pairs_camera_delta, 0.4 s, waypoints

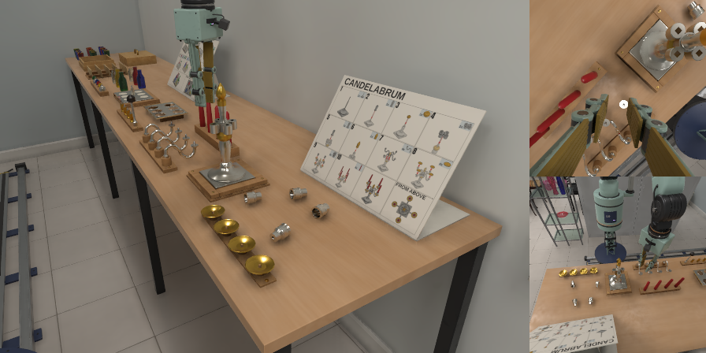R -177 -237 1139, 0 89 45, -42 41 -81, 34. Base. Camera 507, -2 -89 -45

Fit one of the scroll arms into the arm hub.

position x=-59 y=+50 z=+8 rotation rx=-0.3 ry=-31.4 rz=-14.7
